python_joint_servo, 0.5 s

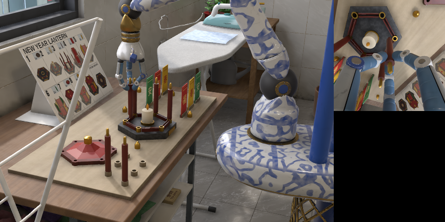R joints -12 23 -22 93 9 66 0, 525 -35 171, -1 1 -100, 98 -20 -1, 11, tips 0 -13 146, 12 7 146, -12 7 147. Torso joints 466. Base. Camera 187 1442 671, 14 -92 -36, -99 -16 3
arm.servo_j([-0.213, 0.402, -0.381, 1.622, 0.166, 1.155, -0.008])
arm.gripper.move(0.011)
arm.move_thumb(0.000, -0.013, 0.146)
arm.move_index(0.012, 0.007, 0.146)
arm.move_middle(-0.012, 0.007, 0.147)
torso.move(0.466)
base.move(0.000, 0.000, 0.000)

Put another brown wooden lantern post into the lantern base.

arm.servo_j([-0.207, 0.432, -0.377, 1.583, 0.174, 1.165, -0.007])
arm.gripper.move(0.000)
arm.move_thumb(0.000, -0.004, 0.142)
arm.move_index(0.001, 0.001, 0.140)
arm.move_middle(-0.001, 0.001, 0.140)
